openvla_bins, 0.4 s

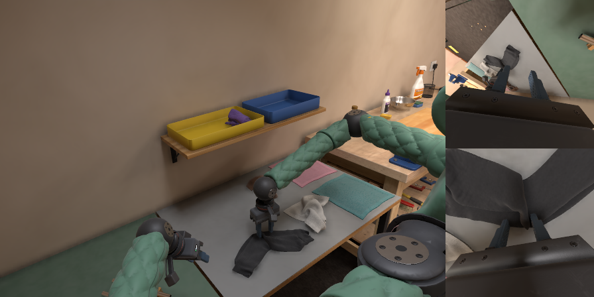R 171 336 1181, 6 90 44, -89 25 -39, 45. L -72 321 852, 44 53 73, -89 14 43, 40. Camera 856, -6 -90 -43

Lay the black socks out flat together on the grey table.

147 105 110 128 138 133 105 128 128 128 128 128 128 93
